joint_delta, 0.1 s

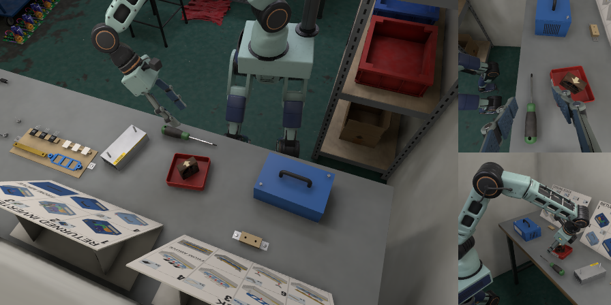R joints 62 32 19 93 18 76 33, 411 -241 147, 11 53 -84, 99 5 16, 70. Torso joints 280. Base. Camera 976 63 875, -52 -14 -84, -18 98 -5

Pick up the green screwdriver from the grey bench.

R492536466473507518589500 B500500500
